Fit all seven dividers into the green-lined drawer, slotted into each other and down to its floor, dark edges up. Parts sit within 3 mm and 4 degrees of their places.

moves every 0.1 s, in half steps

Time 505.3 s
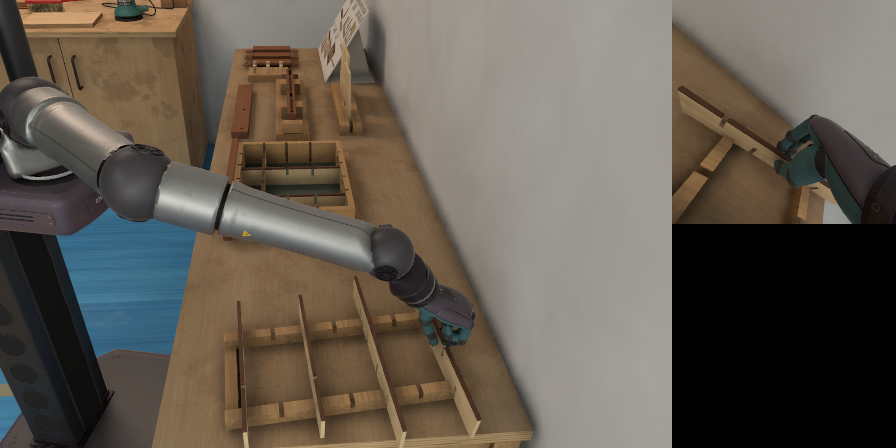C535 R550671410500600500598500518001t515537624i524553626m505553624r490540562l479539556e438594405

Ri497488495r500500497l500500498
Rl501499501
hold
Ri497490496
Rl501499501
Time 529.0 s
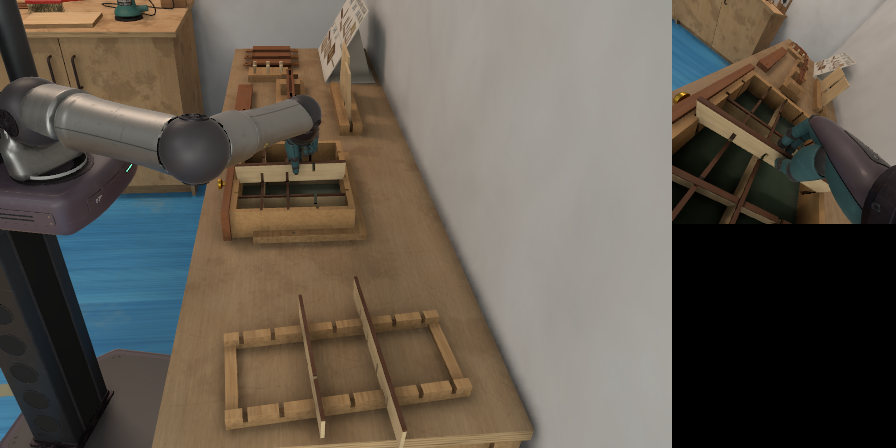C535 R481659536500599511491489599001t515541624i524556625m506557625r490541558l480538556e453591424

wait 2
R498508499
R498520499501500502500
R500530500e503528503
R500536500499500504500e505534505
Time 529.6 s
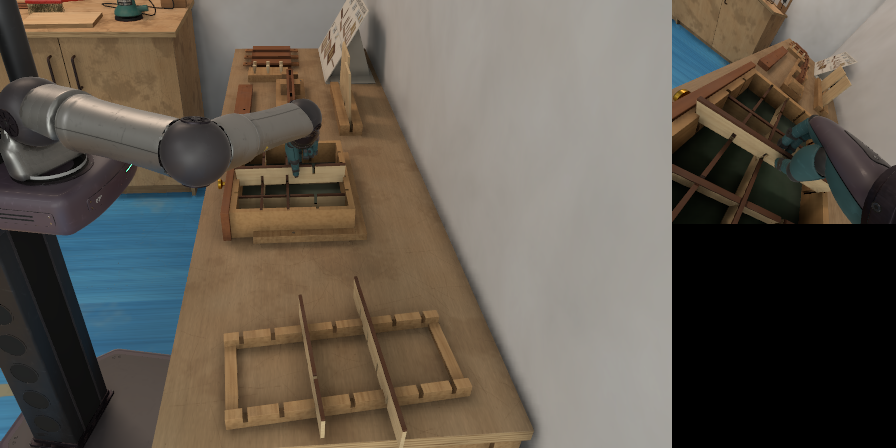C535 R481661536499599511491489599001t515541624i524556625m506557625r490541558l480538556e453593425

R499538498
R498538499
R498536499
R498530499
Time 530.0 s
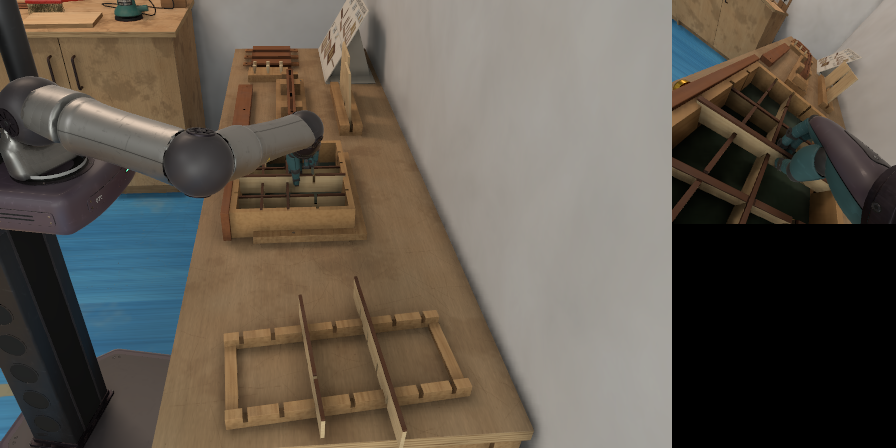C535 R481668536498599510492489599001t515541624i524556625m506557625r490541558l480538556e453598425

R498524499
R498518499
R498512501
R498508501
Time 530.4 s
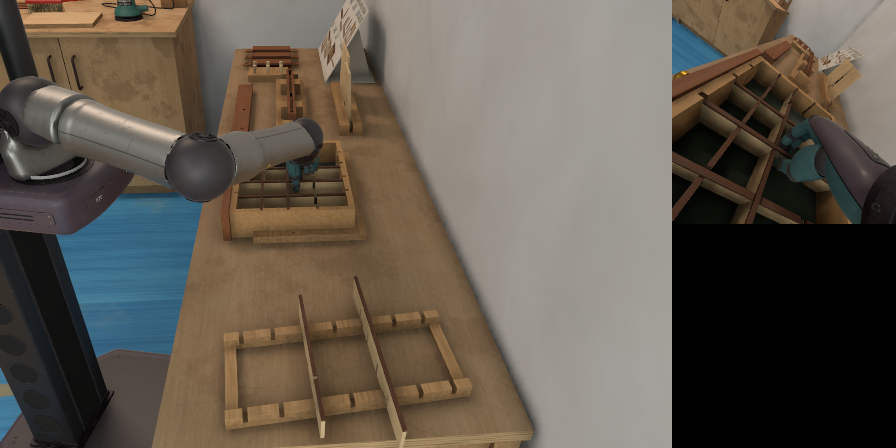C535 R481671536498599510492490599001t515541624i524556625m506557625r490541558l480538556e453599426

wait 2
Rt502516494i498493497m499493496l500499501
Rt500505498i499498499m500497499
Rt500499500i500501500m500501500l500501500
Rt500497500i500503500m500503500l500501499
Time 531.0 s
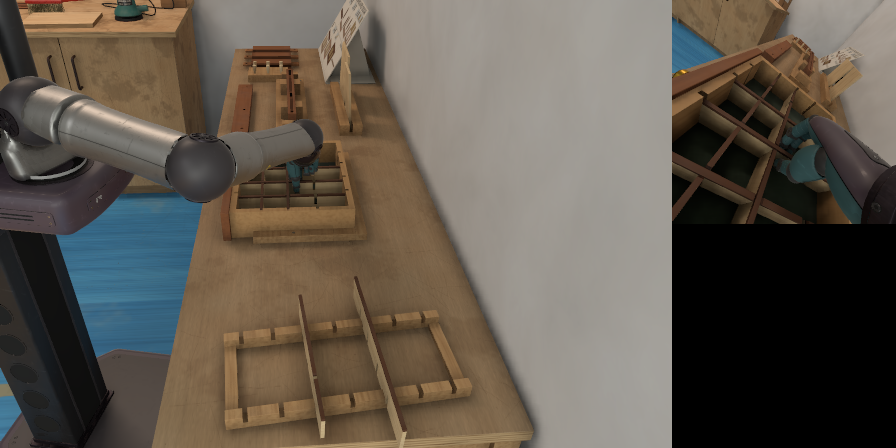C535 R481672536498599510492489599004t515539625i524558625m506558625r490541558l479538557e454600426

Rt500495500i500505500m500505500
Rt500483500i500515500m500515500r500499503l500500501
Rt500486500i500510500m500510500r500498503l500501503
Rt500491500r500499506
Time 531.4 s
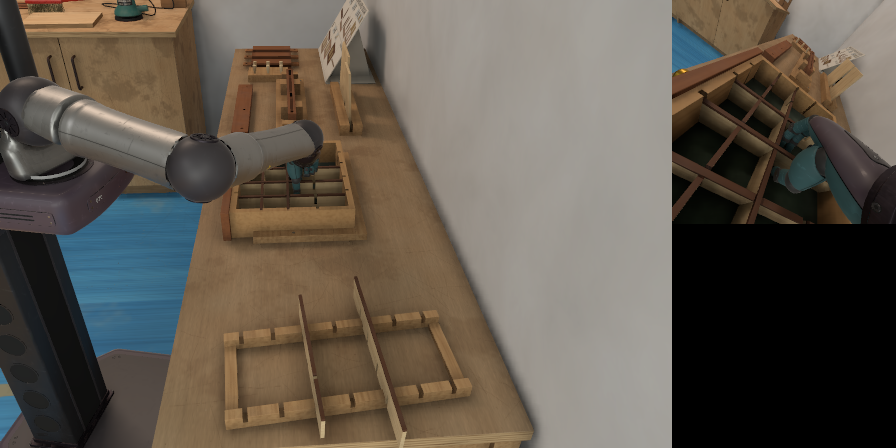C535 R481672536498599510492490599030t514525625i524570625m506570625r490540561l479538558e454600426

hold
Rr500501503
R499494498r500500502
R498474499
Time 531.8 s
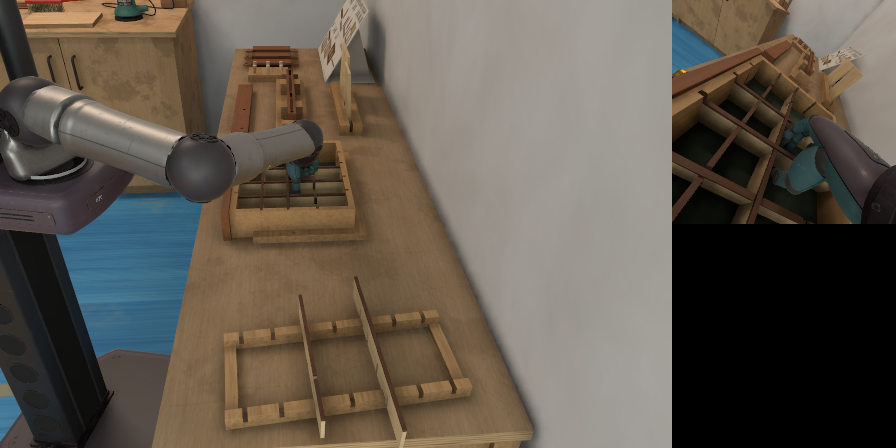C535 R481672536498599510492490599031t514524625i524570625m506570625r490540565l479539559e454600426

R498448494r500500501
R501416479500504500500e488454476
R503400456499510498500e474438457
R508414419498520501500e454440429
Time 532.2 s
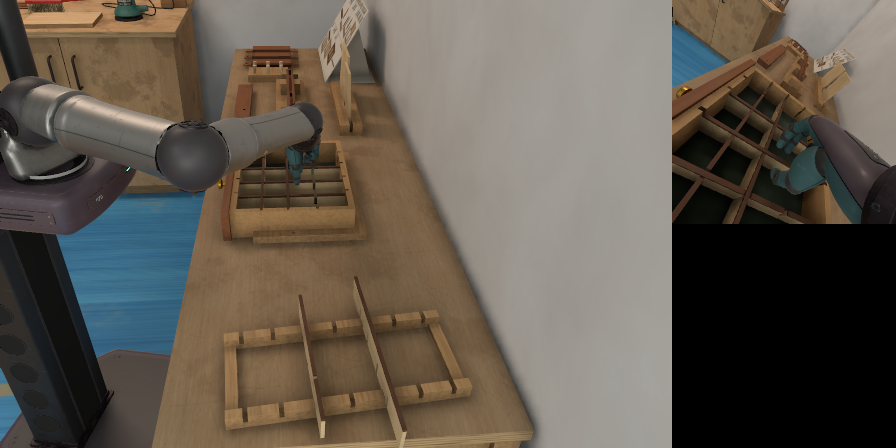C535 R482660533498599510494490599031t514524625i524570625m506570625r490540566l479539559e452593423

R509442386498530501500e434446408
R514472364498536501500e419456397
R513490354498542501500e409460398
R514496351496544501500e405464405
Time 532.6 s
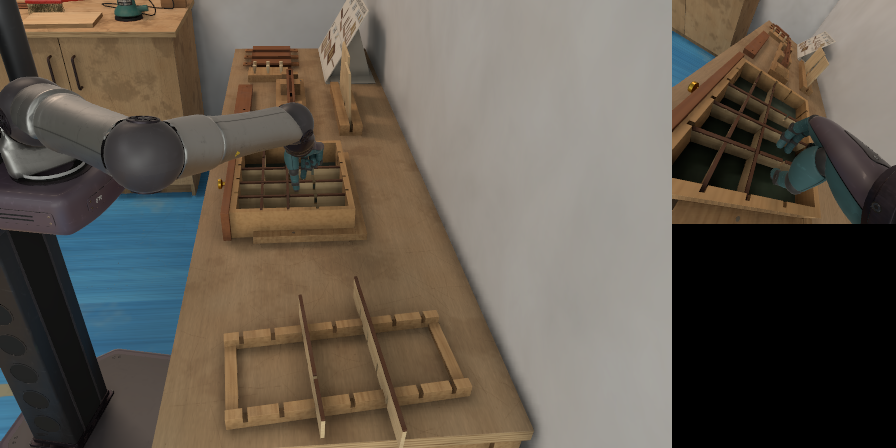C535 R484655512500600510514491599031t514524625i524570625m506570625r490540566l479539559e440585408

R514498351496546501500e401460415
R514500351496548501500e399458425
R512500352496548501500e401456437
R513500354496550501500e403456447
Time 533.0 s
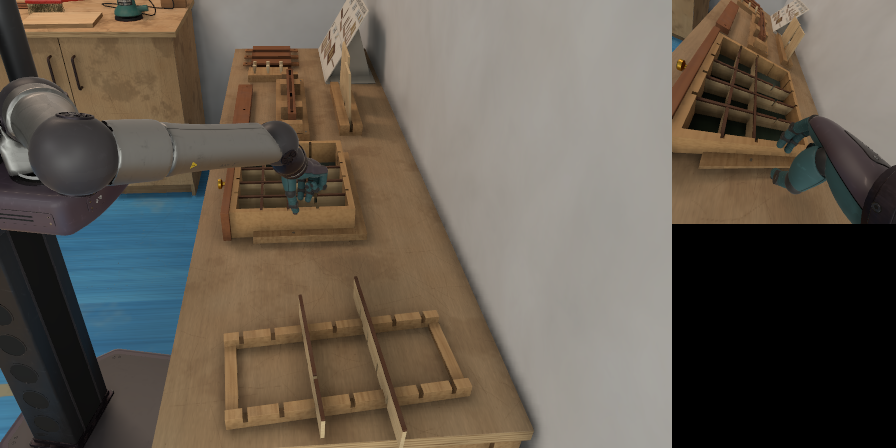C535 R487655488502600507540492592031t514524625i524570625m506570625r490540566l479539559e425579395

R513500354496550501500e406456457
R513500354496552501500e410456466
R515498353496552501500e417456475
R515498355496552501500e422458479
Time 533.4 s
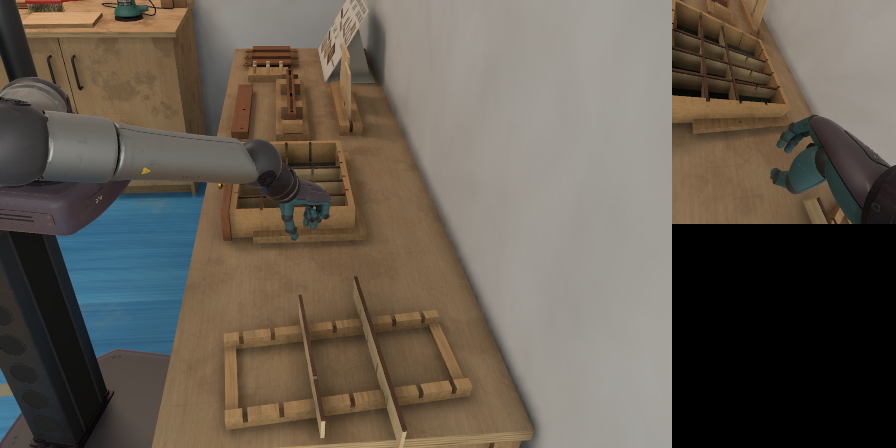C535 R489655465503600505564494577031t514524625i524570625m506570625r490540566l479539559e410572389

R515498355497550503500e430462485
R515500353497550503500e437466490
R515498353497550503500e443468495
R514498351497550503500e450472497
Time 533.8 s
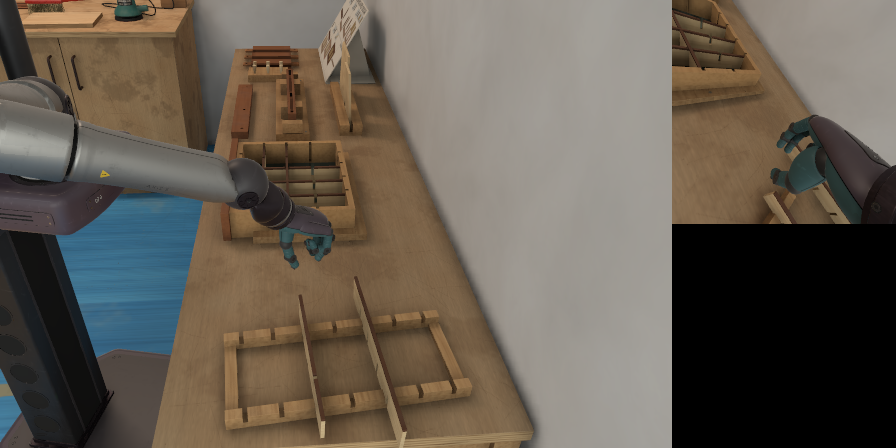C535 R492655441502600503582497556031t514524625i524570625m506570625r490540566l479539559e399567387

R515500353497548503500e458478499
R515504353497546503500e466486497
R515510355497544503500
R515516355497540503500
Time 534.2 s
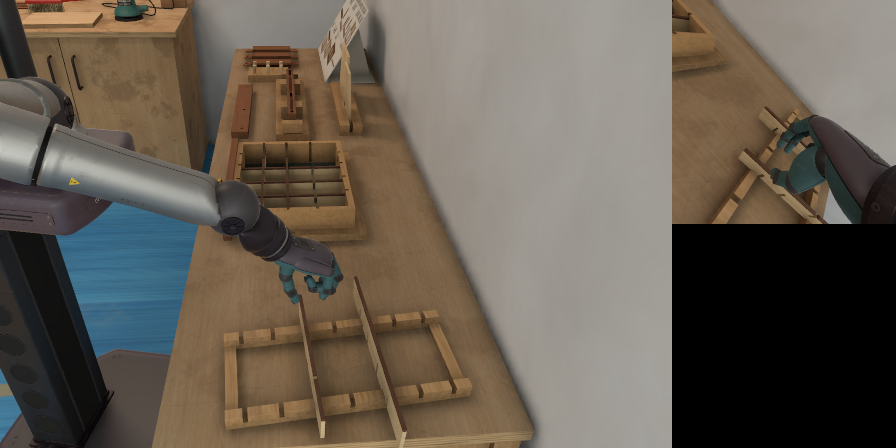C535 R494656418501600501594499534031t514524625i524570625m506570625r490540566l479539559e393564386

R513522362499536502500
R510524383498528501500
R507520409498520501500e493530487
R504512445e496524491
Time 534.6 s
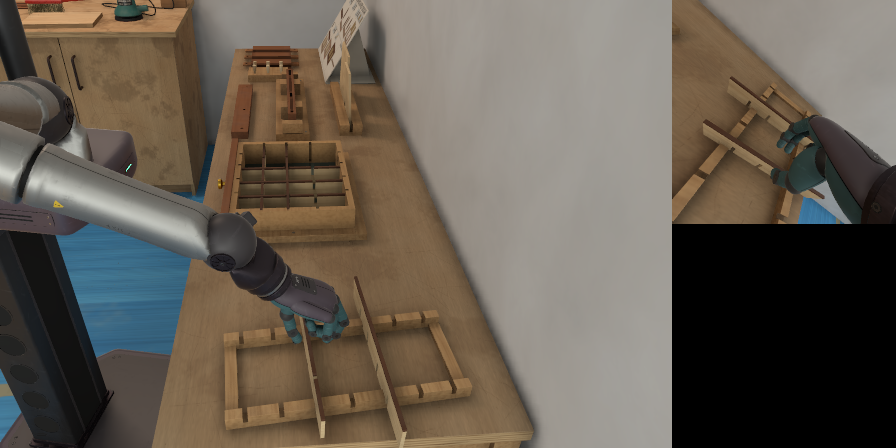C535 R496659399500600501598500519031t514524625i524570625m506570625r490540566l479539559e391567385

R501506473e497516495
Re498504499
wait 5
R499498504
hold
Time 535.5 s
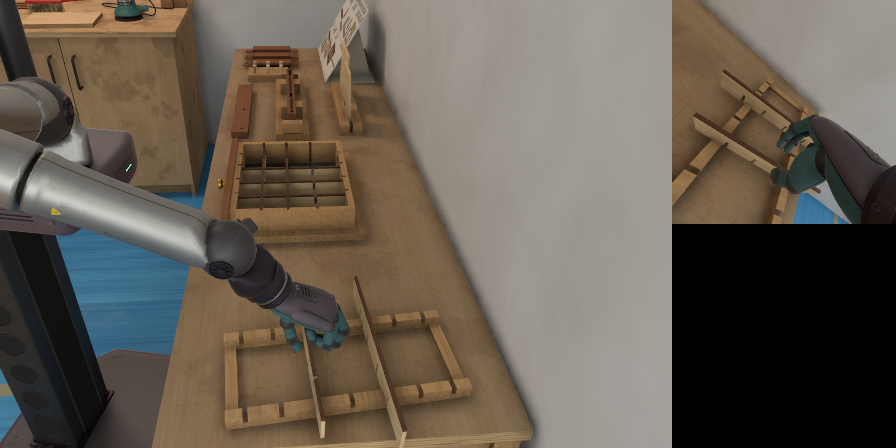C535 R496660397500600500598500518031t514524625i524570625m506570625r490540566l479539559e390569384

hold
hold
R499518504t501506500i500496500m500495500
R501538504
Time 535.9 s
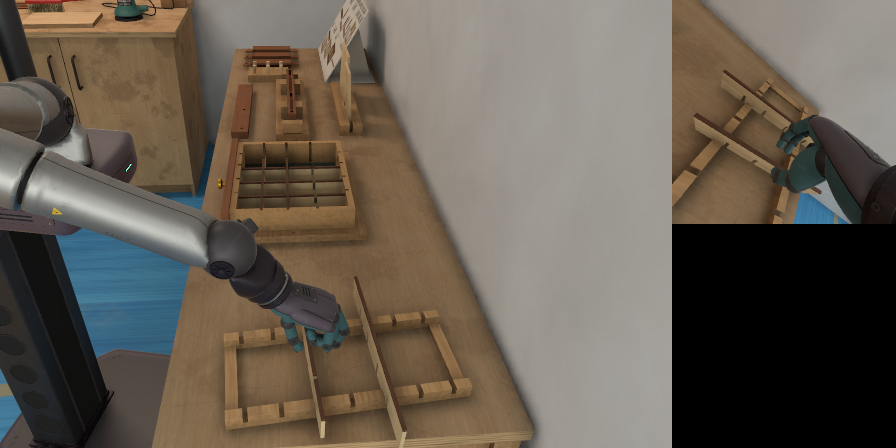C535 R496661397500600500598500518026t515527625i524568625m506567625r490540566l479539559e391569384

R501554504t500506500i500496500m500495500
R501554502t500505500i500496500m500495500
R498542501t500505500i500496500m500495500
R498526501t500505500i500496500m500495500
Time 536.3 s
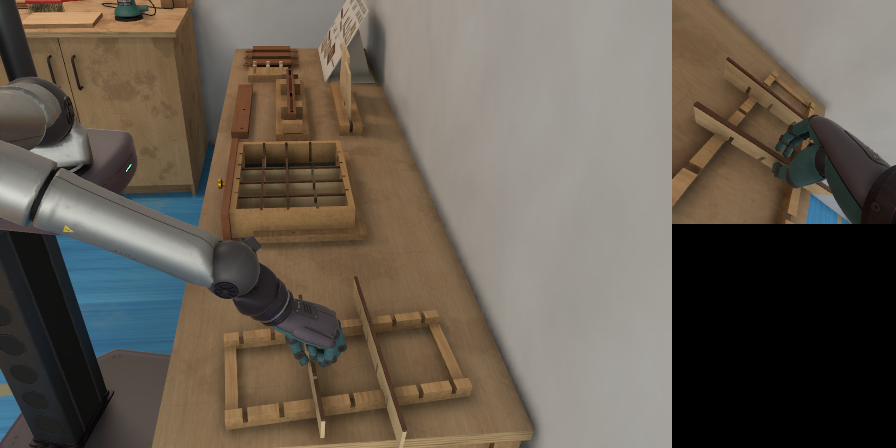C535 R497669397500600500598500518014t515533625i524563625m506561625r490540566l479539559e393573383

Rt500505500i500496500m500495500
Rt500505500i500496500m500495500
R499500502t500506500i500495500m500495500
Rt500506500i500495500m500495500
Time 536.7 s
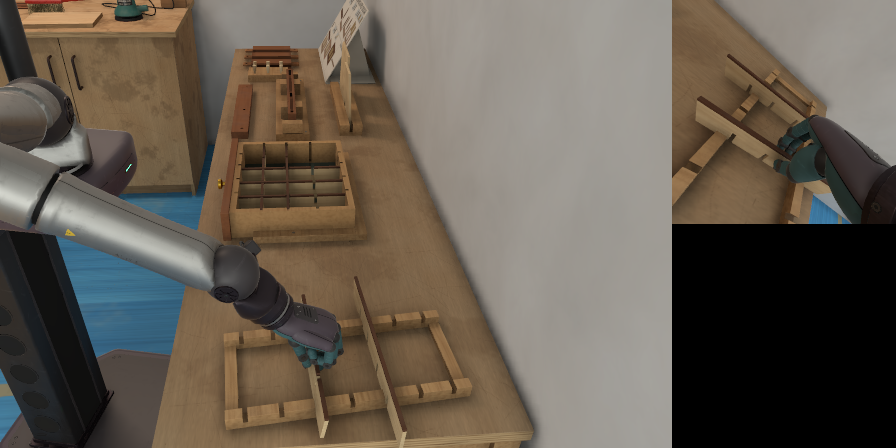C535 R497670397500600500598500518004t515538625i524557625m506556626r490540566l479539559e394574383

Rt500501499i500495500m500500499
Rt500504499i500499500m500498499
Rt501512496i499497499m500495498r500500499
Rt502520493i498494497m499491496r500500497l500500498
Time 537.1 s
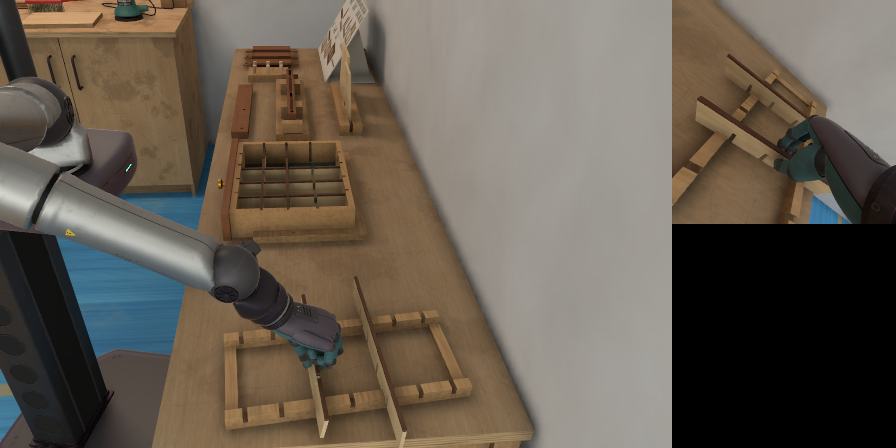C535 R496670397500600500598500518002t515539625i524556626m507556626r490540565l479539559e394574383

Rt502523491i497490496m499489495l501500497
Rr500500497
Rr500500497l501501497
Rr500500497
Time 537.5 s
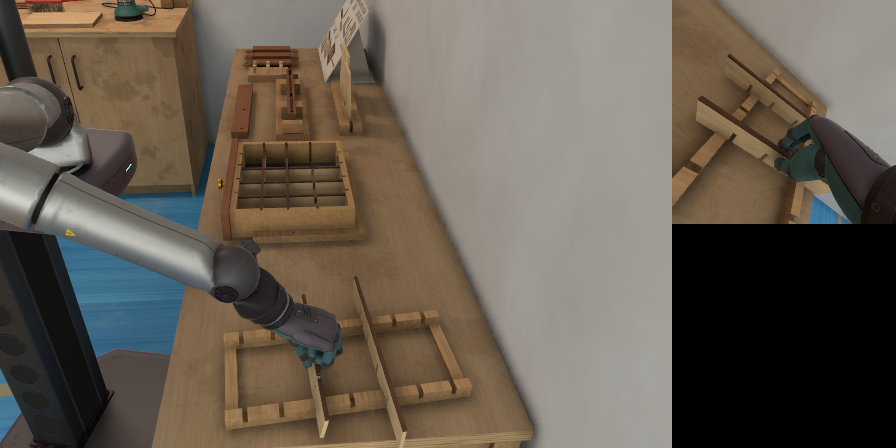C535 R496670398500600500598500518001t515540625i523556625m507556626r491540561l479540555e394574383

Ri499491496l501499501
Rl501499501
hold
Rl501499501
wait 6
R499468502
R499438504
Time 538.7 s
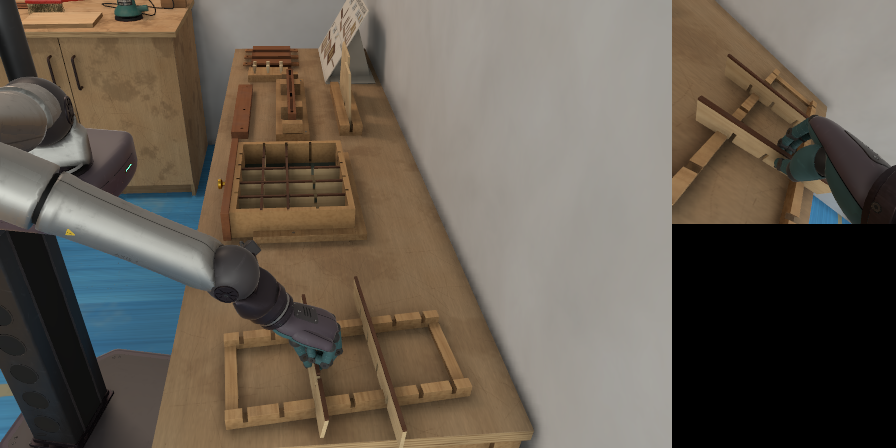C535 R496670397500600500598500518001t515540625i524556625m507556626r491540560l480538556e394573383

R497400511500498500500e472452510
R495384526500496500500
R492400562500488500500
R487430601499480498500
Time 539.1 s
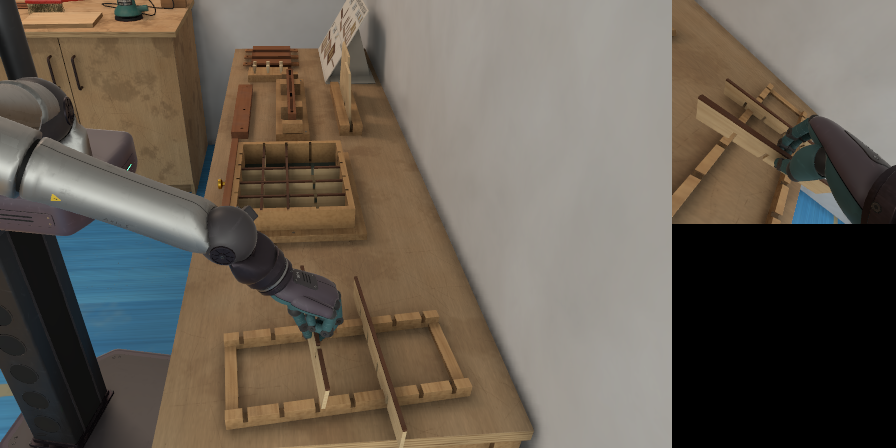C535 R496654401500600500598500520001t515540625i524556625m507556626r491540560l480538556e390565386

R485466630502472499500e510464516
R482486643502470499500e521476515
R481494648502468499500e531484515
R482498650501466498500e538486517
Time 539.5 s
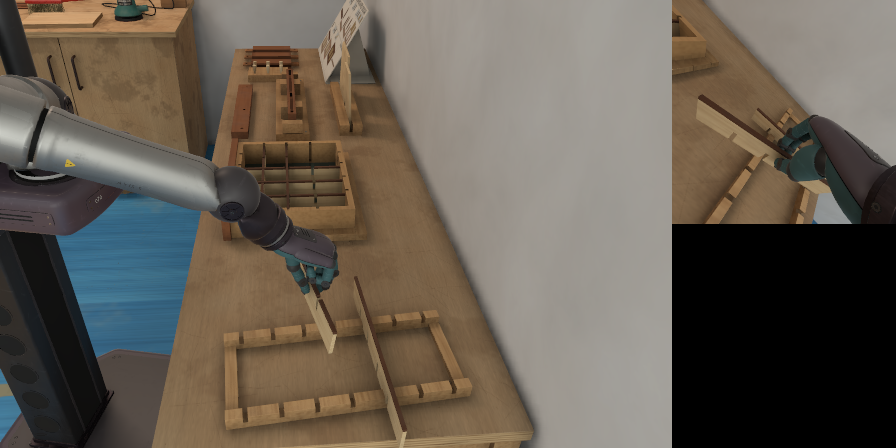C535 R494650422500600501594499535001t515540625i524556625m507556626r491540560l480538556e393559388

R482498650499464498500e544488517
R482500650501462498500e550492518
R482500650502460499500e557498518
R481500648502460499500e563502520
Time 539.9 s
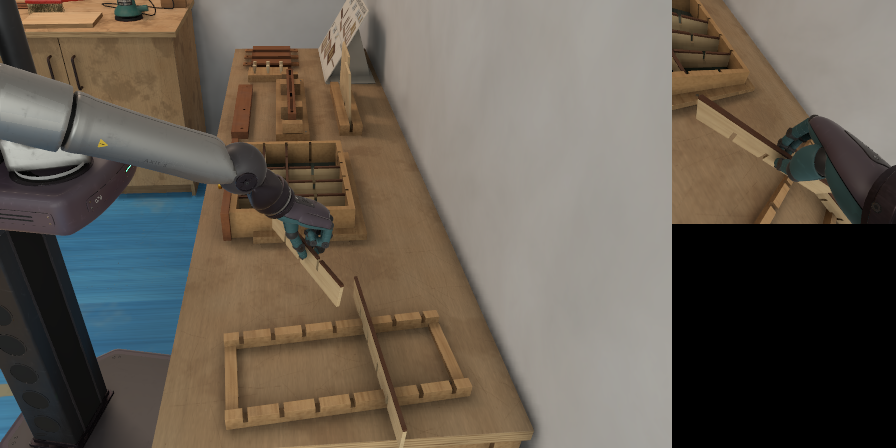C535 R492650445501600501585498553001t515540625i524556625m507556626r491540560l480538556e400557392

R481498648501460498500e566506524
R482500650501460498500e573510526
R482500650502458499500
R482500650502458499500
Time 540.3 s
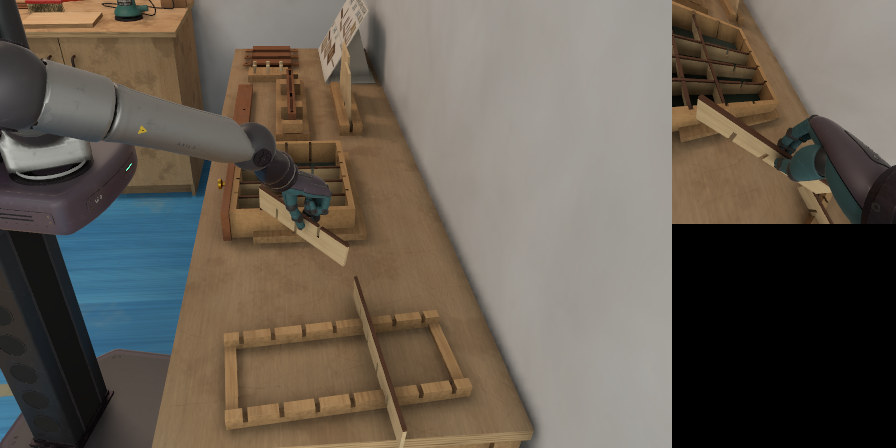C535 R489650469502600502571498571001t515540625i524556625m507556626r491540560l480538556e412558396

R481500648502458499500
R481498648502458499500e587526547
R481498648502458499500e590532553
R481500648502458499500e592538558
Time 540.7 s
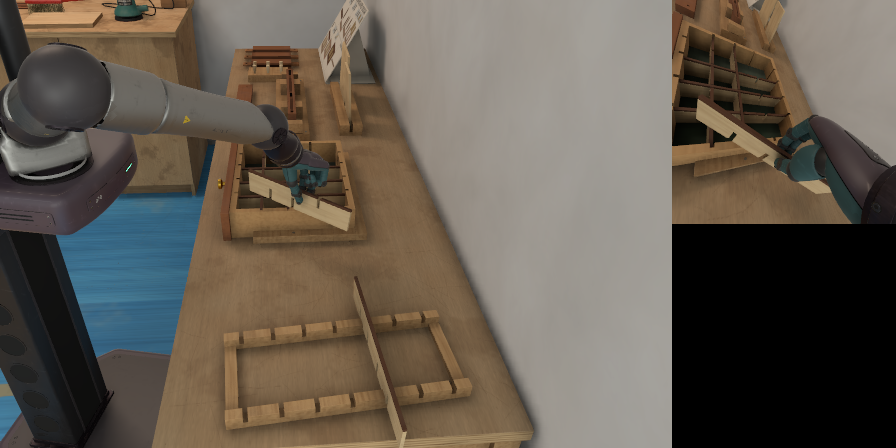C535 R487650493501600503552497585001t515540625i524556625m507556626r491540560l480538556e426562403

R481500648501460498500e592538567
R481500648501460498500e590542573
R481498648502460499500
R481498648502460499500
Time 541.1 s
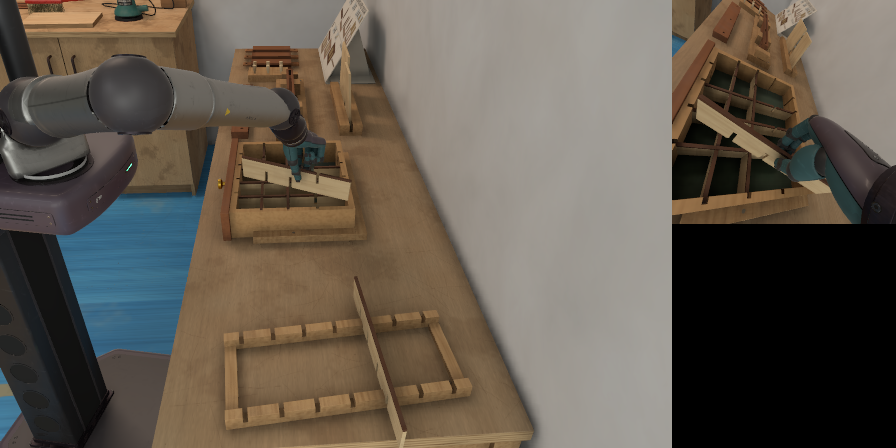C535 R484651516501600503532496595001t515540625i524556625m507556626r491540560l480538556e440568414

R481498648504462499500
R481500648504464499500
R481500646502466499500e569550610
R481498646502466499500
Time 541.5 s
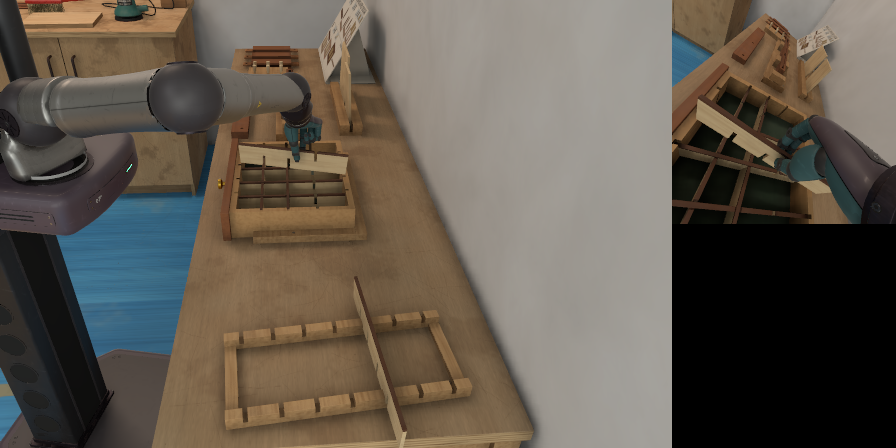C535 R482651540500600505512495599001t515540625i524556625m507556626r491540560l480538556e453574430

R482498643502468499500
R483500637502472499500
R484500618502478499500
R485498593502484499500e521528586
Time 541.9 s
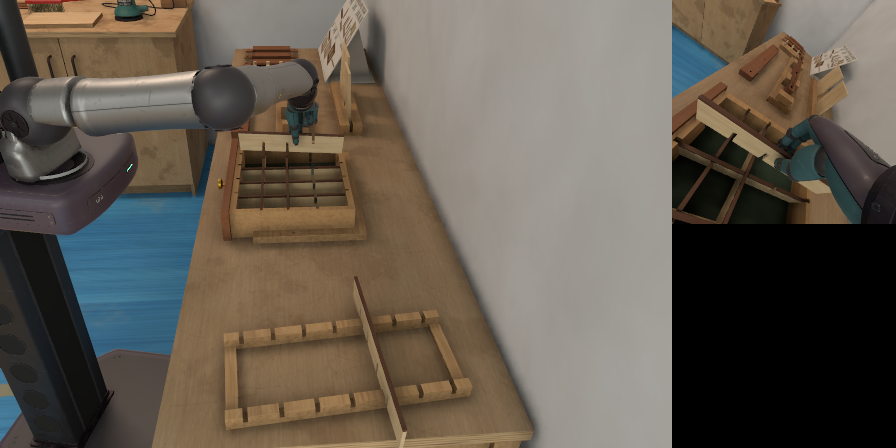C535 R480651562499600505496495600001t515540625i524556625m507556626r491540560l480538556e460581449

R491496558e512522553
hold
hold
hold
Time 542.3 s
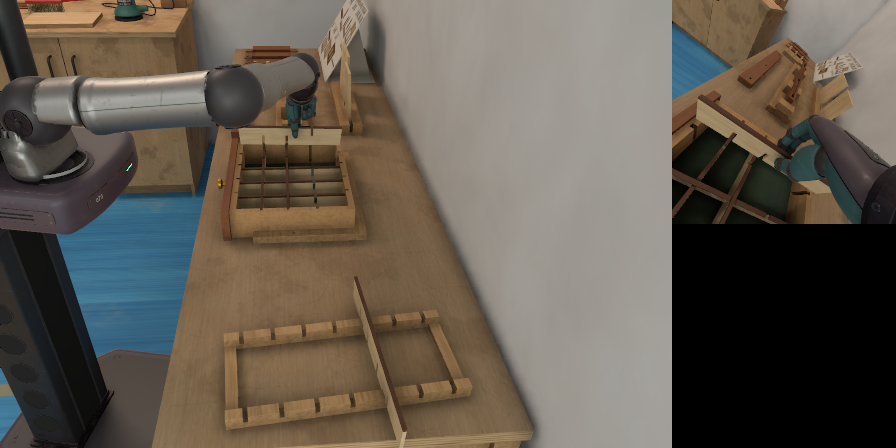C535 R479651570499600506492494599001t515540625i524556625m507556626r491540560l480538556e462584456

R498498499
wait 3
R498498494
hold
hold
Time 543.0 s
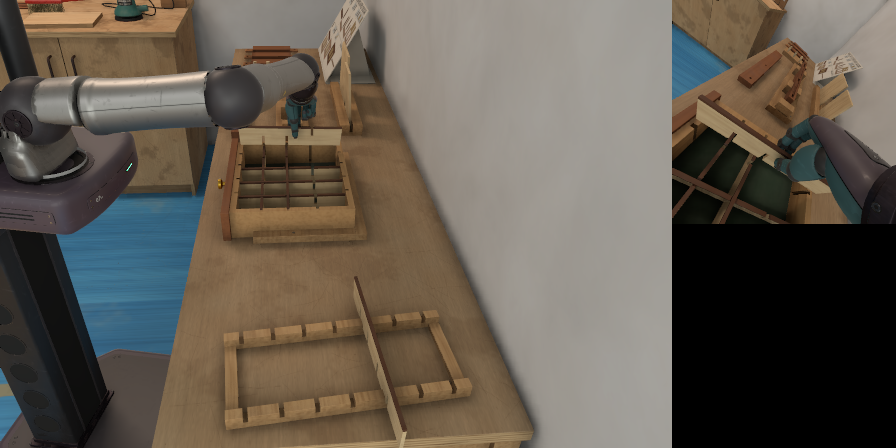C535 R479651569499600506492494599001t515540625i524556625m507556626r491540560l480538556e462584456

R497498497
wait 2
R497508495505498497500
R494518493509498494500
R494524491511498493500
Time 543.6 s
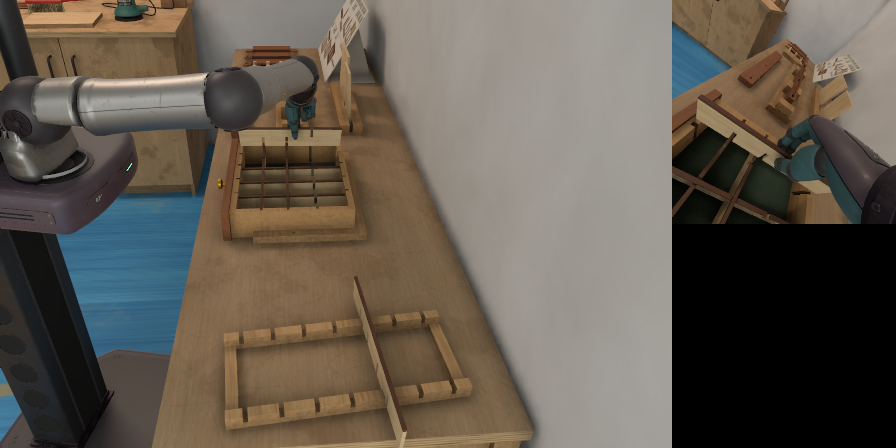C535 R479652569500600508491492599001t515540625i524556625m507556626r491540560l480538556e462585454

R495522495
hold
R498506499
hold
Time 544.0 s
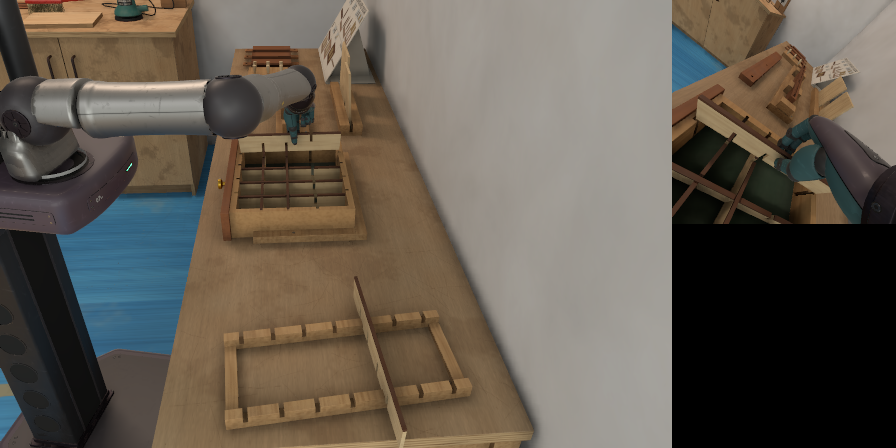C535 R478655569502599511491490599001t515540625i524556625m507556626r491540560l480538556e462586453

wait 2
R498500499
R498504499
R498506499
R498508499
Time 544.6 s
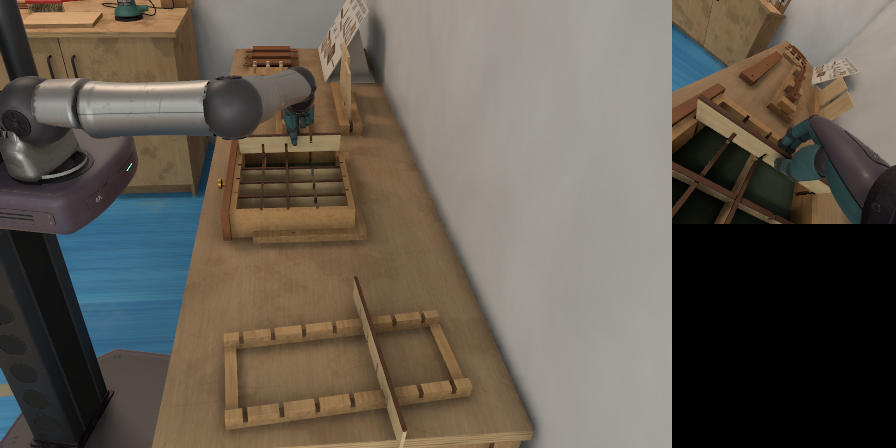C535 R478656569502599511491490599001t515540625i524556625m507556626r491540560l480538556e462587453

hold
R498504499
R499504498
R499506498
